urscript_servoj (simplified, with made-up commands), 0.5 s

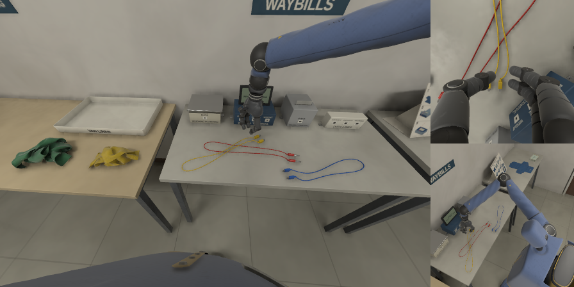R joints 114 18 -121 100 -64 18 133, 765 -23 100, 0 0 -100, 79 62 0, 26, tips 0 -25 176, 15 24 178, -15 24 178. Torso joints 623. Base. Camera 135 15 638, 66 15 -73, 22 -97 0
servoj([1.9810, 0.3087, -2.1101, 1.7498, -1.1083, 0.3116, 2.3148])
rq_move(211)
set_thumb([0.000, -0.025, 0.176])
set_index([0.015, 0.024, 0.178])
set_middle([-0.015, 0.024, 0.178])
set_torso([0.623])
set_base([0.000, 0.000, 0.0000])

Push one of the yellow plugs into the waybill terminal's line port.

servoj([1.9560, 0.3444, -2.1662, 1.6823, -1.0820, 0.3051, 2.2128])
rq_move(209)
set_thumb([0.000, -0.026, 0.176])
set_index([0.015, 0.025, 0.178])
set_middle([-0.015, 0.025, 0.178])
set_base([0.000, 0.000, 0.0001])
